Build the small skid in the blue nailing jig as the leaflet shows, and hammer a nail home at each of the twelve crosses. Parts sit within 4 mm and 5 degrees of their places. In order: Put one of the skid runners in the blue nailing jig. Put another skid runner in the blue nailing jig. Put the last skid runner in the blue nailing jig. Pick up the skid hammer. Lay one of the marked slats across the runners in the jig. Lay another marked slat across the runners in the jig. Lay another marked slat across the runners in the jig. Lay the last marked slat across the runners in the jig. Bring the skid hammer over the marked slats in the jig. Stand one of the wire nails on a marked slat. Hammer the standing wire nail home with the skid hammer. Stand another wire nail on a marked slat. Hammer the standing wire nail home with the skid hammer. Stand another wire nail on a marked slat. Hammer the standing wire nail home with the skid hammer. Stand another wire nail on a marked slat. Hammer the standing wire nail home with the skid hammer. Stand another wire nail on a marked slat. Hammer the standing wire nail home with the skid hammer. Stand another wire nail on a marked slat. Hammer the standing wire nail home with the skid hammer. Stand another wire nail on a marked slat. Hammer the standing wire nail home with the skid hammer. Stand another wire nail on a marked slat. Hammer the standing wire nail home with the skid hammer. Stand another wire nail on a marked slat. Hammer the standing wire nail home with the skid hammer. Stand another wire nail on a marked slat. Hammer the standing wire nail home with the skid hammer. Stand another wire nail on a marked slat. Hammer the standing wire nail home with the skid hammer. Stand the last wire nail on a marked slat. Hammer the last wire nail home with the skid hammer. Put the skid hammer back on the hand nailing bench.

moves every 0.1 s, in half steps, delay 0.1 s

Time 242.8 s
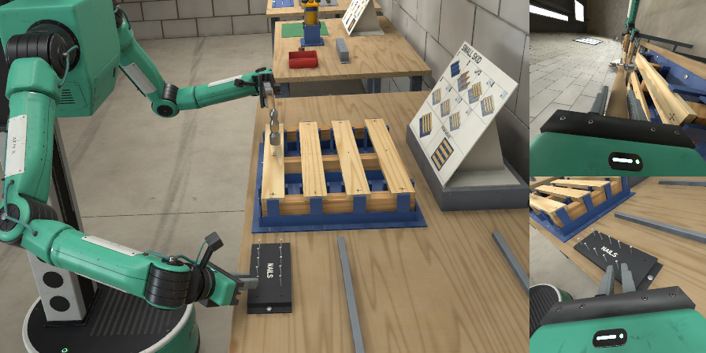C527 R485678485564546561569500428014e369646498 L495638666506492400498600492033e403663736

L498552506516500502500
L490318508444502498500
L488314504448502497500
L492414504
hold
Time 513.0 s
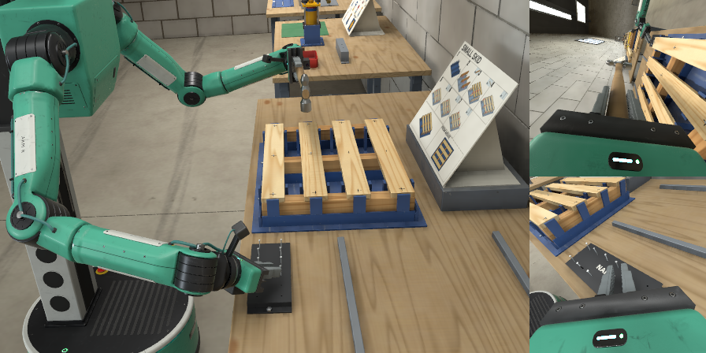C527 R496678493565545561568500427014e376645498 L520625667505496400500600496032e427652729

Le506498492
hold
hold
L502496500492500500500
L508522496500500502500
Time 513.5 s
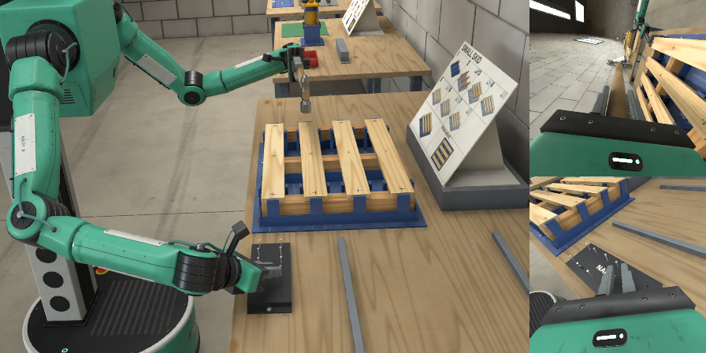C527 R496678493565546561568500427014e376644498 L520625668505497400500600497032e427651730

L510650484542498505500
L504740482572498504500
L496552502512500502500
L490348516456502501500
L496466506508500500500
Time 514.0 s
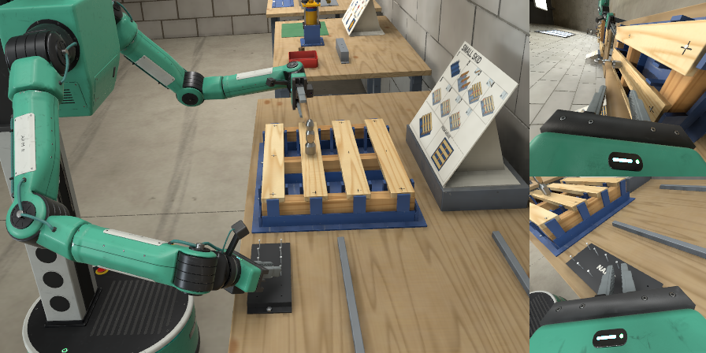C527 R496678493565546561568500427014e376644498 L522649665506516401497599516033e427652729

L496654490562500500500
L494552502518500502500
L493320520446502499500e510500490
L493312520450502497500e514494494
L490408510e510494494
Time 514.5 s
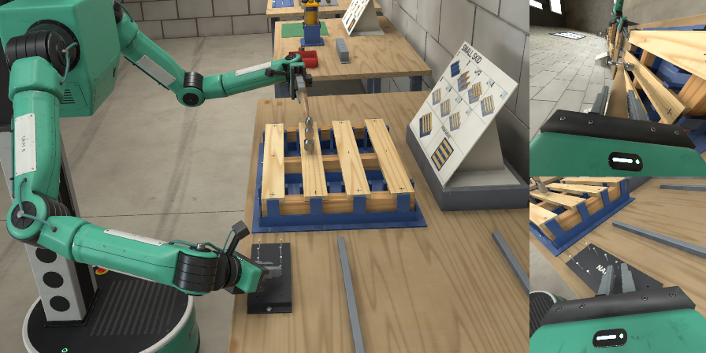C527 R497678493565546561568500427014e376645498 L521636666506507400497600507035e427652729

L494492504
hold
L498496502494500500500
L496496502492500500500
L498494502490500500500
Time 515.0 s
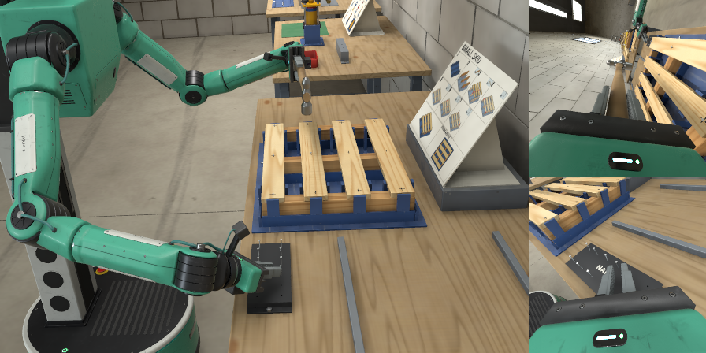C527 R497678493565546561568500427014e376645498 L521625668505500400499600500032e428650730

L502496500
L506578490518498500500
L505728478566498502500
L500670490548500503500
L492406514466502499500
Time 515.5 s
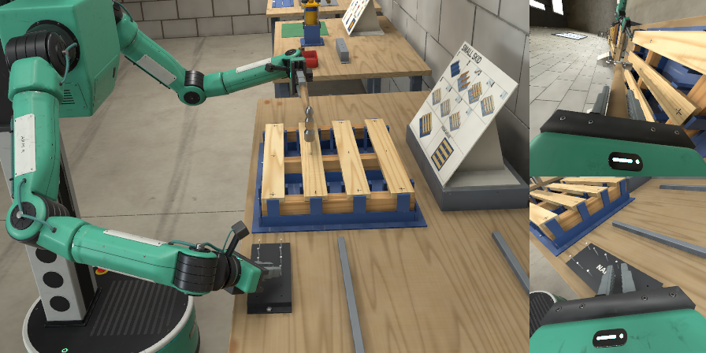C527 R496678493565546561568500427014e376645498 L522647665506522403498598522034e428651730

L492374514464500499500
L496592498536500501500e503488520
L496636494542500503500e499492520
L496404514468500499500e506498496
L496376514468500499500e508496496
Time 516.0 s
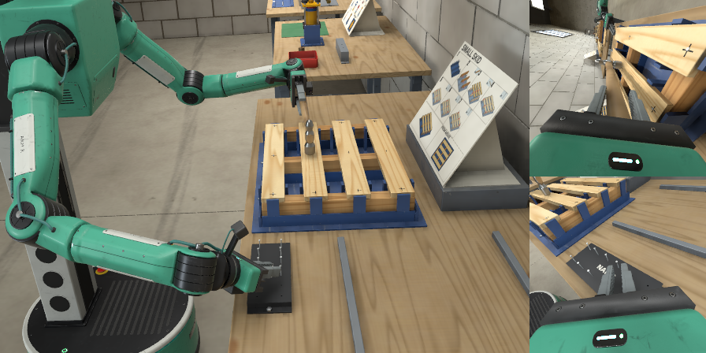C527 R496677493565546561568500427014e376644498 L521652665505523403498597522041e427651731

L498590498538500499500e504492512
L496636494542500501500e498498510
L494406512468500499500e506500492
L493290520440500500500e514498482
L490356518462502497500e514494488
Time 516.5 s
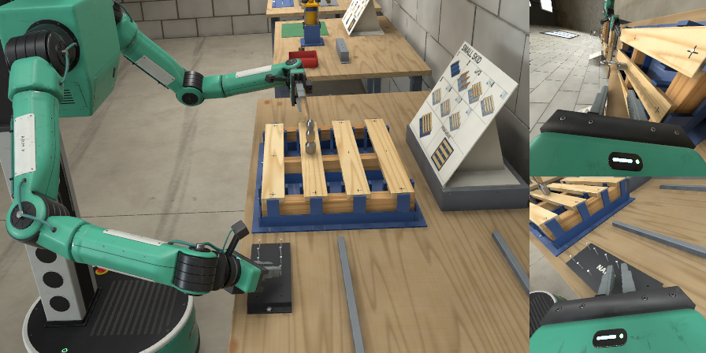C527 R497678493565546561568500427014e376645498 L521643666506512401498599512035e427651730

Le508498492
hold
hold
hold
L492492500
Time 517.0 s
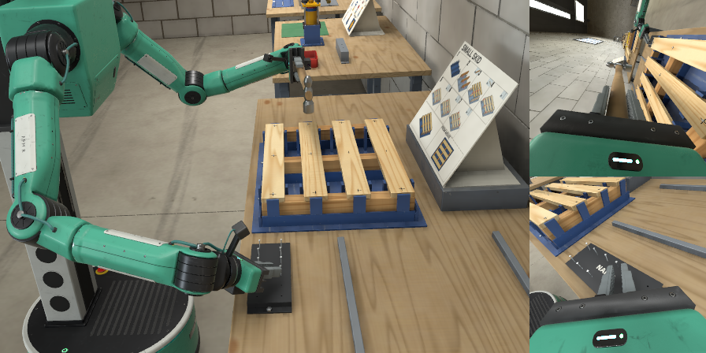C527 R497678493565546561568500427014e376645498 L521626668505498400499600498032e428651730

L490518496500500500500
L498650486542498503500
L506742482572498504500
L500552500512500502500
L490348516456500499500
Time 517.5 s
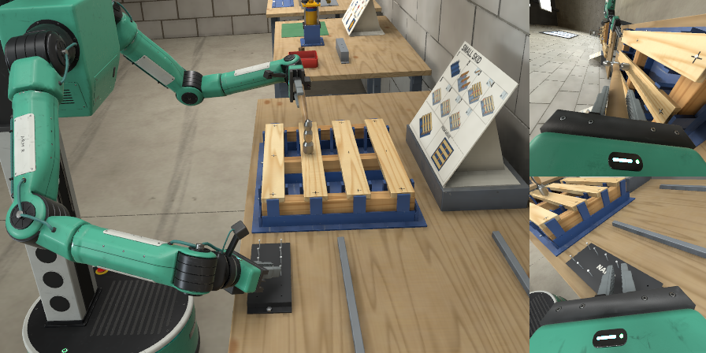C527 R496678493565546561568500427014e376644498 L520651665506522403498598522040e426651731

L496464506502500500500
L500656490556500500500
L498552502516500502500
L494346518454500499500
L496468506498500500500e508490514
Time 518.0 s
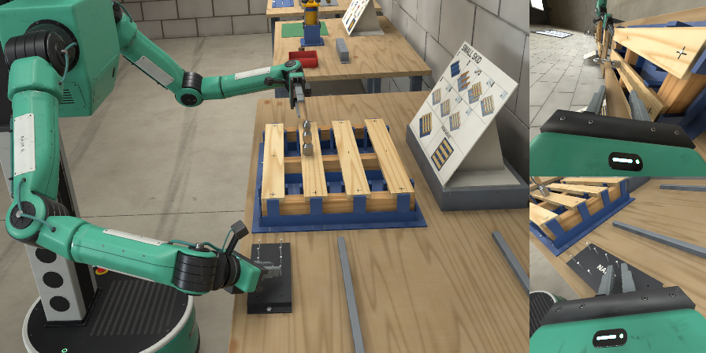C527 R496678493565546561568500427014e376645498 L520649665505518402498598518034e426652730

L500656488554500503500e505488522
L496552500514500504500e502498506
L492318518450500497500e510500484
L491312520454500497500
L490408512
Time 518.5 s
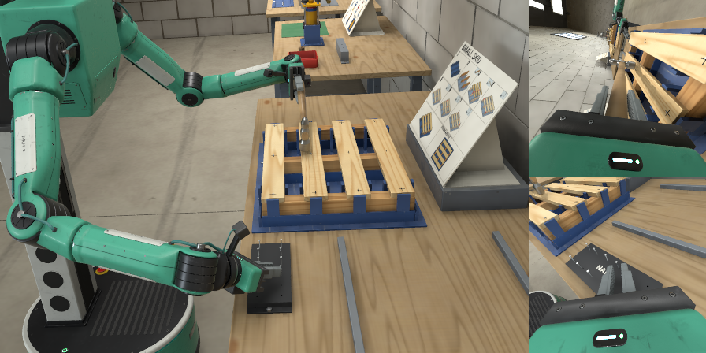C527 R497678493565546561568500427014e376645498 L520636667506507400497600507035e426652730

L494490504494500500500
L500494504
L496498502
L478502505494496498500
L458512509492490498500
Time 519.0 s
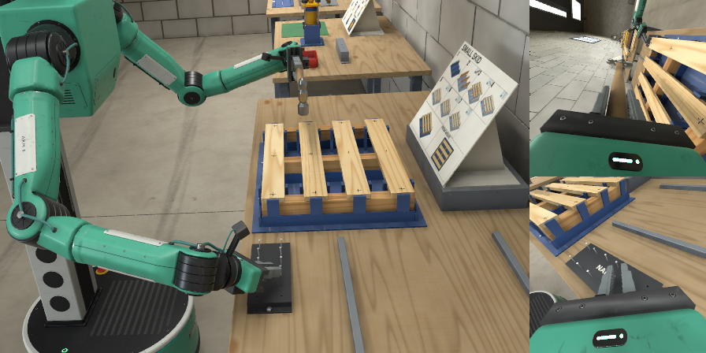C527 R497678493565546561568500427014e376645498 L519626668506500400499600500032e427651730

L436524514492486500500
L422530516494484500500
L414534516494482498500
L414534518494480498500
L416534516494482500500
